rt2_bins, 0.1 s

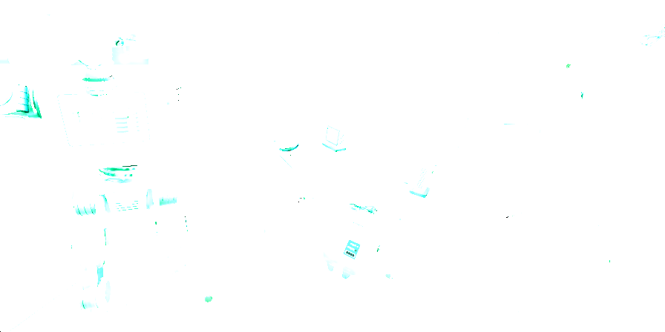R 340 28 1101, 0 0 -100, 0 -100 0, 94. L 350 516 973, -36 42 -83, 93 28 -26, 5. Camera 1081 143 1381, -86 27 -43, 28 96 3

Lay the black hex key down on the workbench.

0 128 128 128 128 128 128 0 140 118 126 123 123 135 254
